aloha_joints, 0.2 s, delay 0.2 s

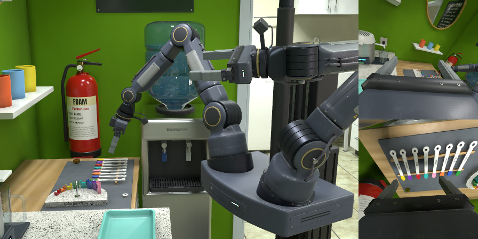R joints 67 19 18 106 -17 23 -19, 358 -555 105, 34 -14 -93, 39 92 0, 110. L joints -13 -31 -13 124 60 43 107, 355 159 500, 69 -72 -7, -68 -68 29, 110. Torso joints 501. Base. Camera 834 985 600, -44 -87 -24, -89 45 0
[-0.231, -0.546, -0.232, 2.168, 1.047, 0.745, 1.874, 1.00, 1.171, 0.324, 0.314, 1.846, -0.298, 0.399, -0.325, 1.00, 0.501, 0.000, 0.000, 0.000]

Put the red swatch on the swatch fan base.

[-0.231, -0.545, -0.231, 2.167, 1.047, 0.744, 1.874, 1.00, 1.159, 0.341, 0.303, 1.840, -0.309, 0.389, -0.314, 0.64, 0.501, 0.000, 0.000, 0.000]
